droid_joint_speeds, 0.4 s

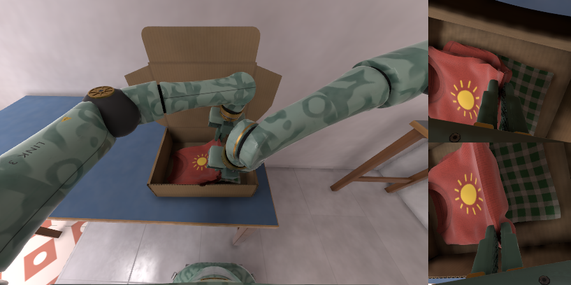R joints 120 20 -118 128 84 -66 137, 413 -18 903, 32 23 -92, 0 -97 -25, 6. L joints 99 -4 -94 66 121 -120 109, 543 -17 902, 8 23 -97, 0 -97 -24, 6. Torso joints 261. Base. Head 0 49. Camera 177 0 1293, 66 0 -75, 0 -100 0

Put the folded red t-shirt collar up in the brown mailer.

[-0.04, 0.02, -0.08, -0.02, -0.02, -0.03, -0.06, 0.96, -0.10, -0.07, 0.05, -0.15, -0.15, 0.13, -0.13, 0.96, 0.000, 0.000, 0.000, 0.000, 0.00, 0.00]
